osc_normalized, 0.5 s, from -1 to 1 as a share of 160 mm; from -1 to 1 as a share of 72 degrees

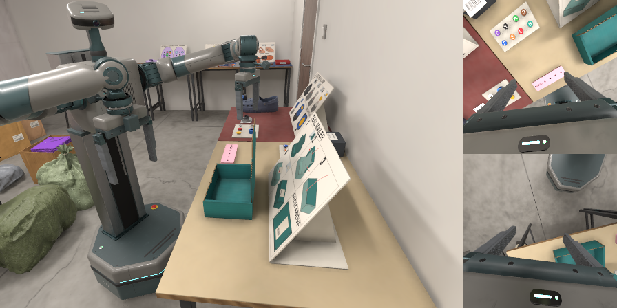R 545 -290 1012, 0 0 -100, 0 100 0, 128. L 627 241 1030, 0 0 -100, 0 -100 0, 128. Base. Camera 1113 -666 1367, -48 75 -46, 85 52 -4

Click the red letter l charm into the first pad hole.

[-0.003, -0.015, -0.002, 0.002, 0.000, 0.000, -1.00, -0.003, -0.015, 0.007, 0.002, 0.000, 0.000, -1.00, 0.048, 0.117, 0.036]
